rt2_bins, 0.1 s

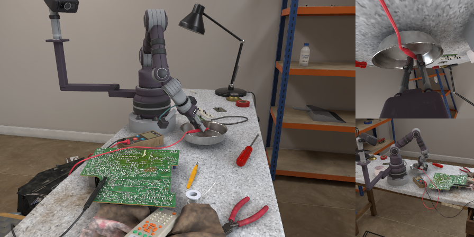R 86 181 807, -53 34 -77, -54 -84 0, 10. Camera 896 275 1112, -93 -19 -32, -20 98 0

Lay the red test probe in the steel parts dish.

0 128 128 128 128 128 128 254
